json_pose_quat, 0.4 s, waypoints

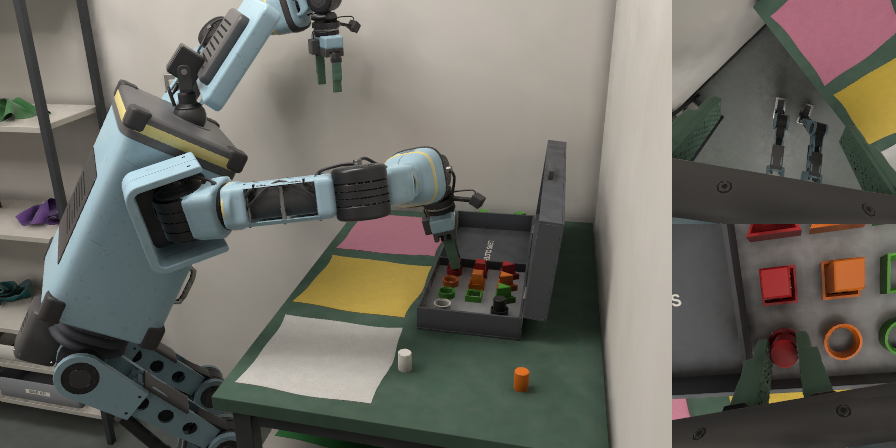R 636 -257 63, 23 -12 -97, -50 -86 -1, 23. L 517 193 393, 1 0 -100, 0 -100 0, 110. Base. Camera -47 -1478 718, 30 88 -37, 94 -34 -5
{"right": {"position": [0.636, -0.257, 0.063], "rotation": [0.030, 0.957, -0.258, 0.126], "gripper": 0.023}, "left": {"position": [0.517, 0.193, 0.393], "rotation": [0.001, -1.000, 0.000, -0.003], "gripper": 0.110}, "base": [0.000, 0.000, 0.000]}

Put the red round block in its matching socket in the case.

{"right": {"position": [0.636, -0.257, 0.062], "rotation": [0.030, 0.956, -0.262, 0.126], "gripper": 0.034}, "left": {"position": [0.517, 0.193, 0.392], "rotation": [0.002, -1.000, -0.001, -0.003]}}
